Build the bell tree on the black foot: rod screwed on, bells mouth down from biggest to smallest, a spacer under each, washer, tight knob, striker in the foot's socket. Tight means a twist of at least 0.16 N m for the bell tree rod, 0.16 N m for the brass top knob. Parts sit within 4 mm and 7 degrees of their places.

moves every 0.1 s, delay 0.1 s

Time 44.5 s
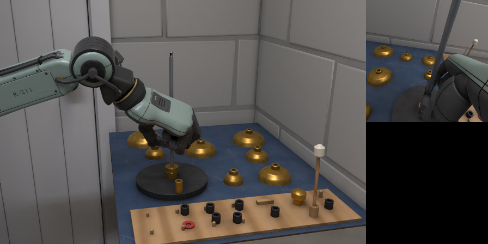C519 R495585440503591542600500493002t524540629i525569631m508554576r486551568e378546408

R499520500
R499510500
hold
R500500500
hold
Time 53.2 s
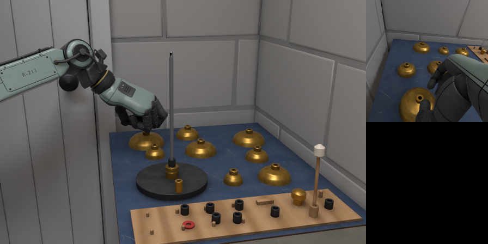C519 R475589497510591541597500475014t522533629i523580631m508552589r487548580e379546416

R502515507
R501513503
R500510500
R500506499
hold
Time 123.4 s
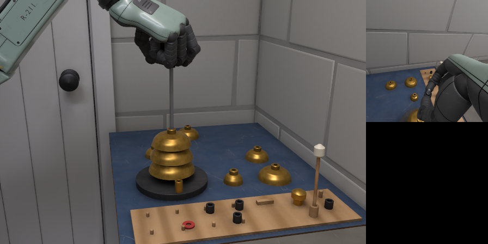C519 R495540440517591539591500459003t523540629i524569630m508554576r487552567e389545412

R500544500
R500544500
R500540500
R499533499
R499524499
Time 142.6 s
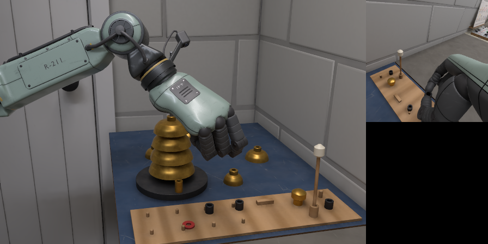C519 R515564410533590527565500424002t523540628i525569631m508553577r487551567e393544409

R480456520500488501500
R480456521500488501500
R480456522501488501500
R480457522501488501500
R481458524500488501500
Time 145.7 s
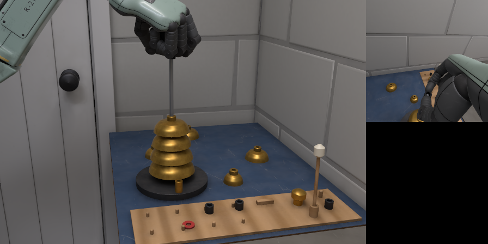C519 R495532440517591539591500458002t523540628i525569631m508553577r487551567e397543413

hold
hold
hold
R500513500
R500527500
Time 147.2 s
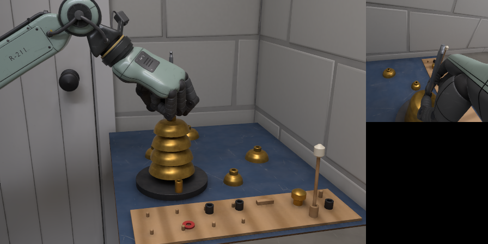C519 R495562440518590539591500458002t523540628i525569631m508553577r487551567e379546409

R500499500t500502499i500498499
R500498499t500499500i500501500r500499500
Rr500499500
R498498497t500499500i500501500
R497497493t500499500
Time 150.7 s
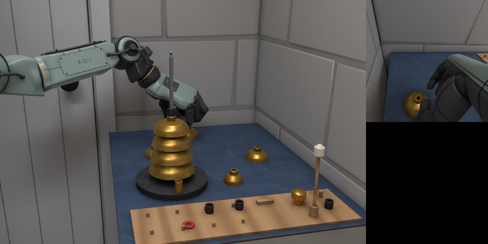C519 R503589510514591540594500467014t522533629i523579631m508552589r487548579e401537436

R504514511
R502514505
R501512501
R500508500
R500504499
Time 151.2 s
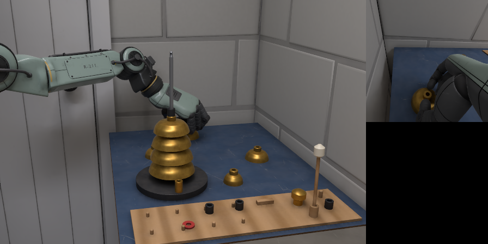C519 R504596513514591540594500467014t522533629i523579631m508552589r487548579e403536438

hold
hold
R500501500t500503500i500496500
Rt500505500i500495500
Ri500495500
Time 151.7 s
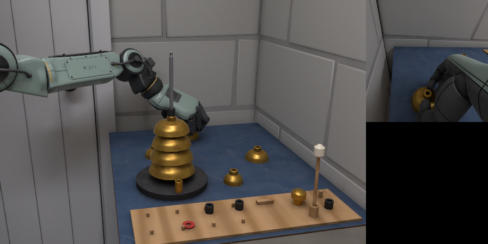C519 R504596513514591540594500467010t522535629i523576631m508552589r487548579e403536438

Ri501495500
Ri501495500
Rt500502500i500499500
Rt500503500
hold
Rt500504500
Rt500504500
Rt500500499i500498499
Rt500503498i501494498m500500499r500500499
Rt501507496i502490495m500500496r500500496
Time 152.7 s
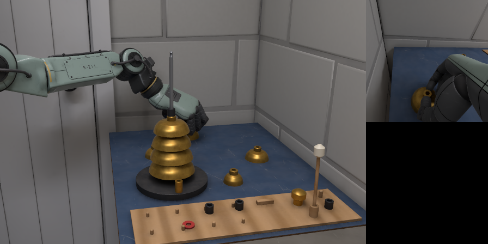C519 R504596513514591540594500467005t523539629i524574631m508552589r487548579e403536438

Rt501510495i502489495
R499499500m500500496r500500496
R499495500t500510496m500500496r500500497
R500488500t500507498i501493497m500500496r500500497
R501481500t500503499i501496498m500500496r500501497
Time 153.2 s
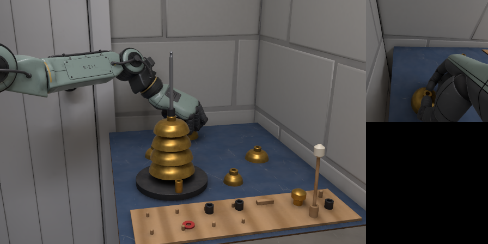C519 R504595513514591540594500466003t522540628i524572631m508552583r487548574e403536438

R500474496m500500496r500501497
R499467491t501505498i501494497m500500496r500501497
R498463484t501506498m500501497r500501497
R497461476t501507497i501492496r500501498
R496461472t502508497m500501499r500502499
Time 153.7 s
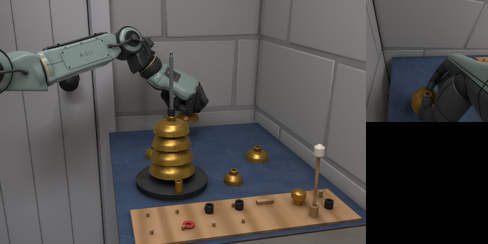C519 R503578508514591540594500466004t522540628i524572631m508553577r487550569e400538434

R495462469t502509496i502490495r500502499
R495462468t502510496
R495463467t501511496i502489495
R496464467
R496465466
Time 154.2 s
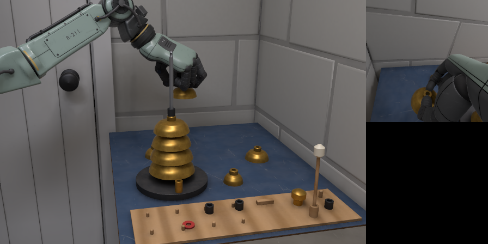C519 R500556490515590540594500466003t522541628i524572631m508554576r487552567e398541427

R495465466
R495464466
R495465466
R496465466
R496465465
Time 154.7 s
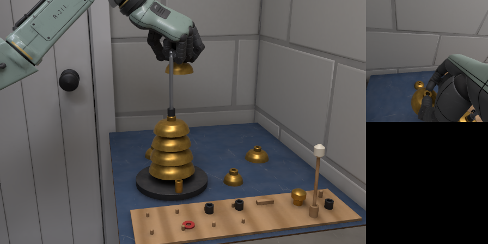C519 R497537471515590540594500466003t522541628i524572631m508554576r487552567e400541423

R496466464
R496469463
R496472461
R496478462
R497487466
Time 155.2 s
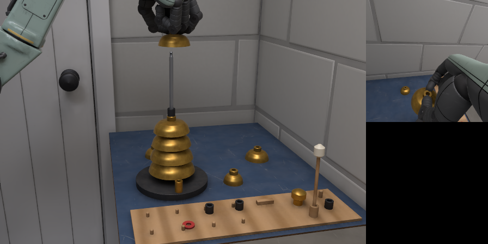C519 R495520451515590540594499467003t522541628i524572631m508554576r487552567e408539418

R499497474
R500506482
R500513490
R499519496
R499518499t503510496i502489494
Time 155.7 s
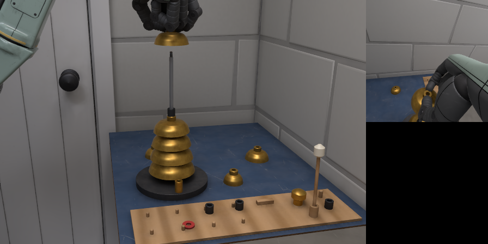C519 R495522440514591540594500467003t522541628i524572631m508554576r487552567e404541413

R500513500
R500507500
hold
hold
hold
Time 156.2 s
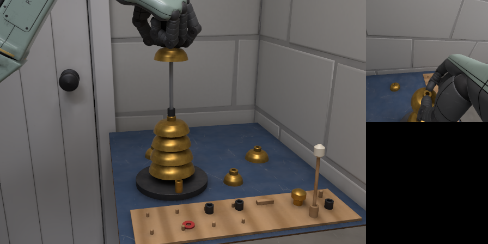C519 R494527440514591540594500467003t523541629i524572631m508554576r487552567e400542413

R500504500
R500509501
R501510501
R501509500
R500505501
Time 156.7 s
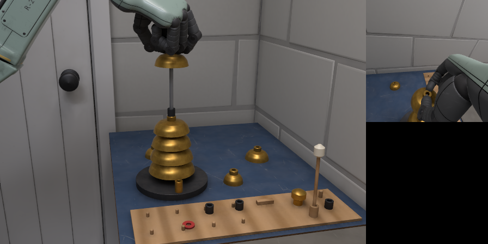C519 R495532440514591540594500467003t523541629i524572631m508554576r487552567e397543412

R498501501
R497501500
R498501498
R500500497
R502500498
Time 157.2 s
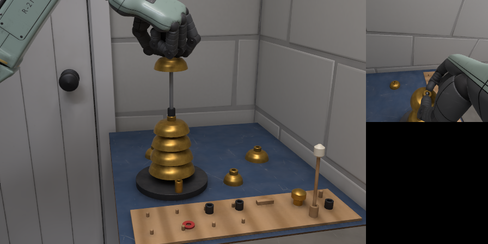C519 R494532440514591540594500467003t523541629i524572631m508554576r487552567e396543412

R502499500
R502500501
R501501501
R499502500
R499502500
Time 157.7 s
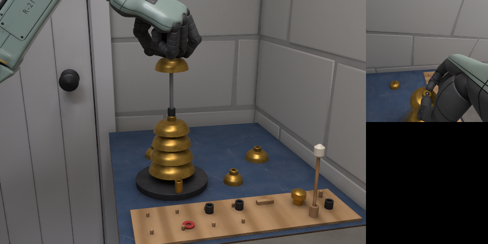C519 R494533440514591540594500467003t523540629i524572631m508554576r487552567e396543412

hold
hold
R500511500
R500523500
R499533500
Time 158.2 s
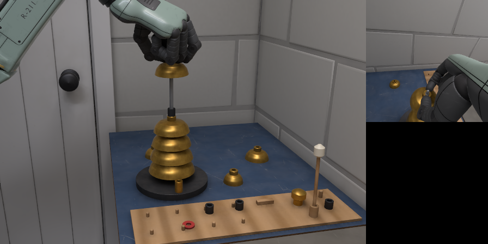C519 R494538440514591540594500467003t523540629i524572631m508554576r487552567e392544411

R499537500
R500536500
R500531500
R500523500
R499514499
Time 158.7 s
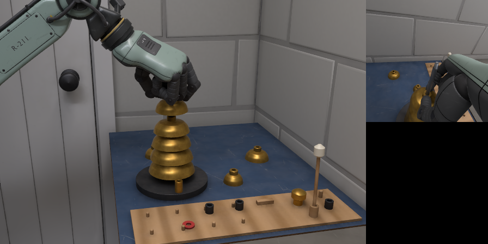C519 R494556440514591540594500467003t523540629i524572631m508554576r487552567e382546409

R499506499
hold
hold
Rt500505498i501494497
R500499500t500500501i500499500
R500498500t500499500i500501500
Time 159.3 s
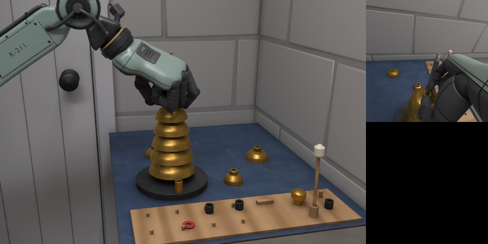C519 R494558440514591540594500467004t523540629i524572631m508554576r487552567e380546409

R500498499
R499498497t500499499i500501499
R498497493i500501500
R495495487t500495500i499505500m500500501r500500501
R494495482i499506500m500499506r500498505
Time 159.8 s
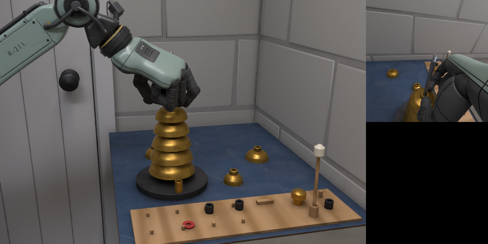C519 R494556438514591540594500467007t523538629i524574631m508554576r487552567e380546409

R497500475500499500500m500500507r500499506
R503507469500498500500m500500507r500499506
R510517465500497501500t499499500m500500507r500499506
R517526464500495500500m500499506r500498505
R521531466500495500500r500498504
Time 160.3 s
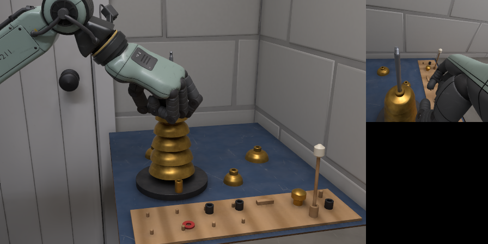C519 R495561422512591541596500471014t522534629i523580631m508553587r487550577e381546406

R522534469500495500500r500499502
R523535472499495499500
R523537475499496499500
R521536482499497500500
R519533490499497500500
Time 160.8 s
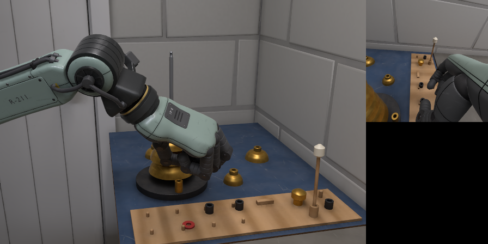C519 R508580406508590542598501481014t522533629i523580631m508552589r487548579e391544402

R514526498500498499500
R508518504
R503509505499500499500
hold
hold
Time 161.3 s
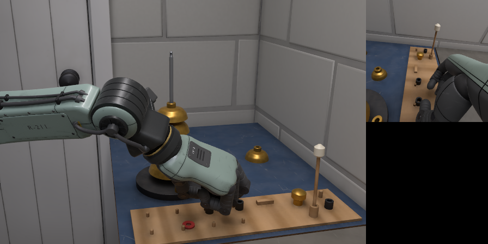C519 R513591405507590542599500484014t522533629i523580631m508552589r487548579e395543401

R500500500
R500501501t500501500i500498500
R500506506t500502499i500497499
R501511511t500501500i500499500
R501514509
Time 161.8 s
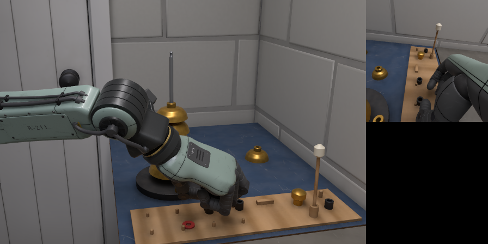C519 R513593407507591542599500483012t522534628i523578631m508552589r487548579e394543402

R501514505
R500512502
R500509500500500500500
R500505500
R500501500
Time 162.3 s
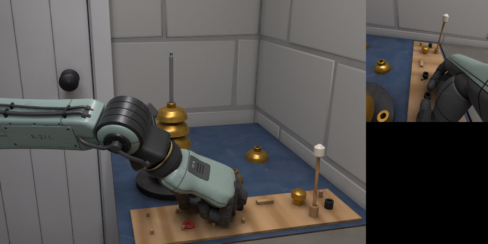C519 R513599409507591542599500484012t522534629i523578631m508552589r487548579e395543402

hold
hold
Rt500503500i500496500
Rt500504500i501494500
hold
Rt500503500i501494500
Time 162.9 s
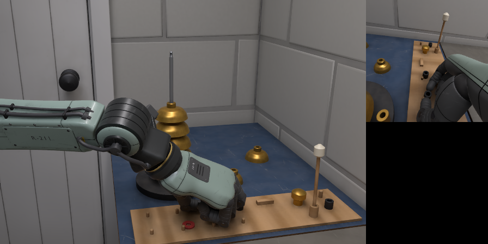C519 R513599409507591542599500483006t522538629i524573631m508552589r487548579e394543402

Ri500494500
Rt500497500i500494500
Rt500499499i500498499
Rt501504498i501496497m500500498r500500498
Rt501508496i501494495m500500496r500500496
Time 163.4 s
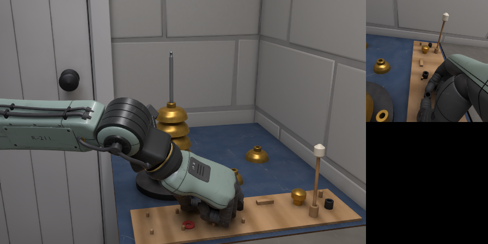C519 R513599409507591542599500483004t522537628i524568631m508552589r487548579e394543402

Ri501493496
R500498500t501509497i502491496m500500496r500500496
R500494500m500500496r500500497
R500488500m500500496r500500497
R500482500m500500496r500501497
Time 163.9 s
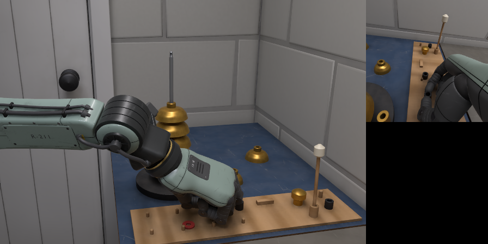C519 R513596409507591542599500483002t522539628i525568631m508552582r487548573e394543402

R499475502
R497467505m500500496r500501497
R495461508
R493457512m500501497r500501498
R491455515
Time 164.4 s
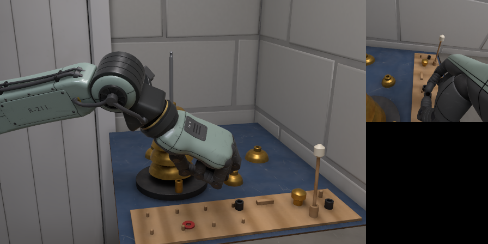C519 R511577412508591542599500483002t522539628i525568631m508553577r487550569e393544403

R490455516m500501499r500502499
R489455517
R489455518
R489456518
R489456518
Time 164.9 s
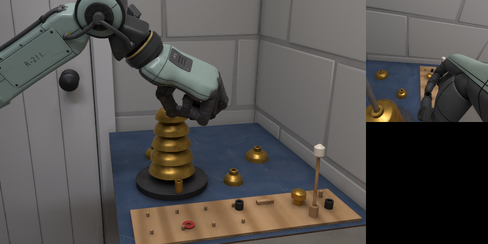C519 R505552422508591541599499483003t522539628i525568631m508554576r487552568e394543405

R489456518
R488456519
R488459520
R489464521
R491471521
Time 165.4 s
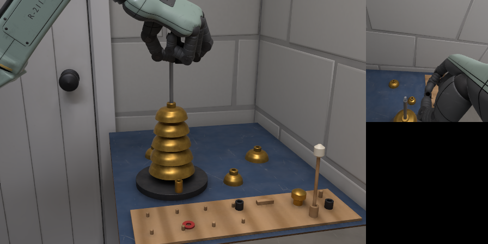C519 R498529432508591541599499483003t522539628i525568631m508554576r487552568e403541408

R492481520
R494491516
R496501512
R498507507
R499509503
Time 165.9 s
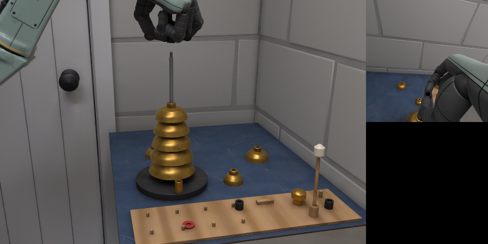C519 R495526440507591541599500483003t522539628i525568631m508554576r487552568e404540411

R500507501
hold
hold
hold
R500505500
R501510500
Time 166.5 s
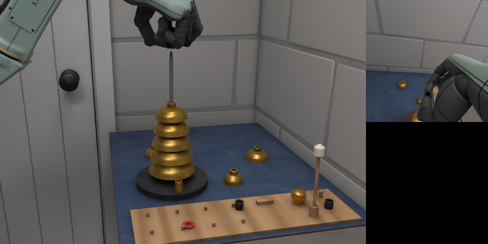C519 R495528440507591542599500484003t522539628i525568631m508554576r487552568e402541411

R501510500
R501510500
R500505501
R498502501
R498502500
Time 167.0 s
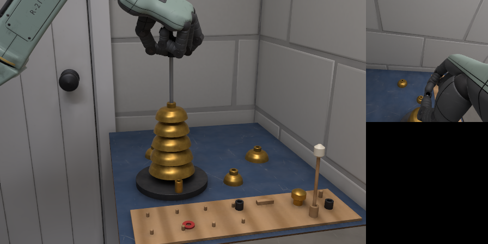C519 R495532440507591542599500484003t522539628i525568631m508554576r487552568e400542410

R498501499
R500502498
R502502498
R502502500
R503502501
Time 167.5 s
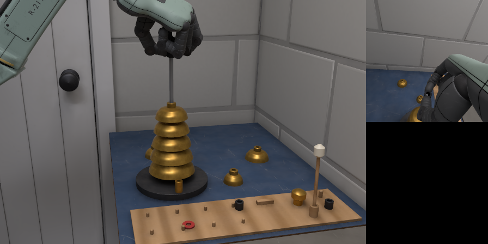C519 R495532440507591542599500484003t523539628i525568631m508554576r487552568e400542410

R501504501
R499505501
hold
hold
R500501500
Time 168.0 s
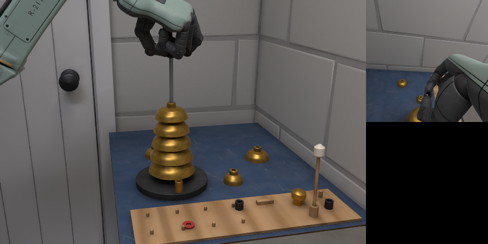C519 R495532440507591542599500483003t523539628i525568630m508554576r487552568e399542410

R500499500
R501500501
R501501501
R499501501
R498502501
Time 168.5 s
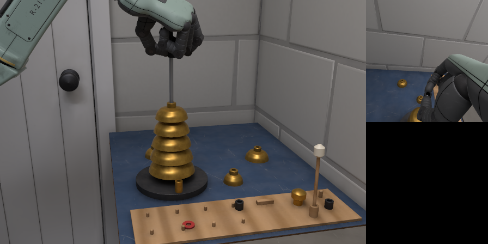C519 R495532440507591542599500483003t523539628i525568631m508554576r487552568e400542410

R499502499
R501500498
R501500500
R500500502
R499500500
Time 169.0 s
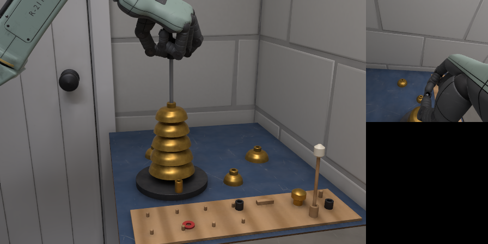C519 R495533440507591542599500484003t522539628i525568631m508554576r487552568e399542410

R499500498
R501500499
R502501501
R501502500
R499503499
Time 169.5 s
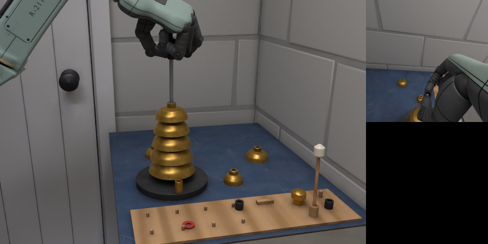C519 R495533440507591542599500484003t522539628i525568631m508554576r487552568e399542410

hold
R500501500
hold
hold
R500515500
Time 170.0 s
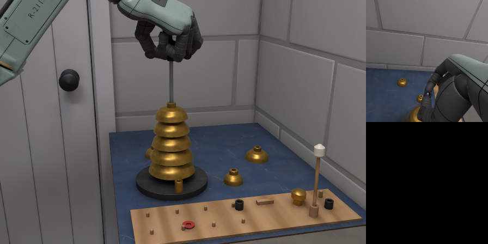C519 R495534440507591542599500484003t523539628i525568631m508554576r487552568e398542410

R500530500
R500539500
R500540500
R500532500
R500521500
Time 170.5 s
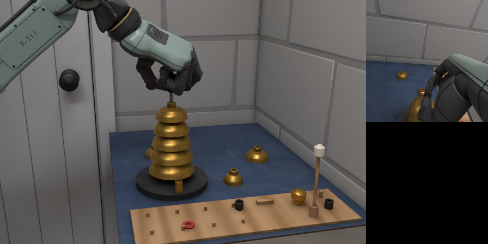C519 R495552440506591542599500484003t522539628i525568631m508554576r487552568e387545409

R500510499
hold
hold
R500500500
Rt501506498i500494497
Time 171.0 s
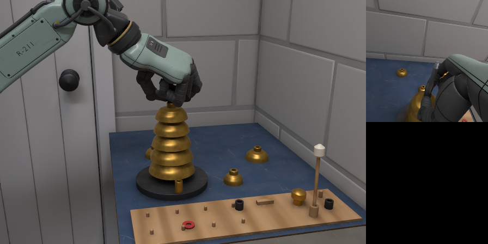C519 R495555440507591542599500484003t523539628i525568631m508554576r487552568e385545409

Rt500502499i500498499
R500499500t500499500i501500500
R500499499i501501500
R500499499t500499500
R499498497i500501500
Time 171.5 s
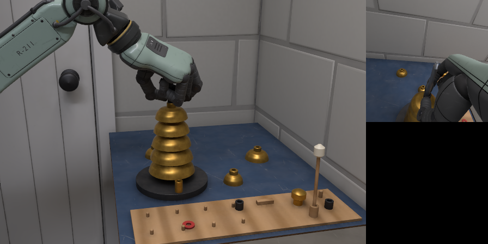C519 R495555440507591542599500484005t523537629i525569631m508554576r487552568e385545409

R499497493t500497500i499503500
R498495487t500493501i498509499m500499504r500499503
R497492481i498510499m500499507r500499506
R497485480499501500500t500498500m500500507r500499506
R497476483498502501500t500501499m500500507r500499506
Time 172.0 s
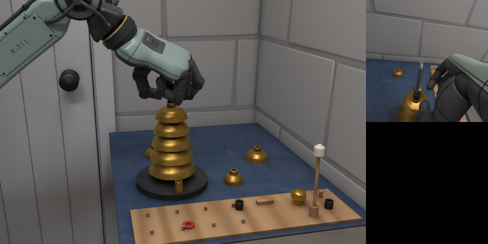C519 R494550432507591541598500483017t522531629i523579630m508553582r487551573e386545408

R499465492498504501500t500502499m500500507r500498505
R501458502497506501500t500502500r500498504
R505457511496507501500i500499500r500499503
R509460517496507501500m500500501
R513472522497507502500
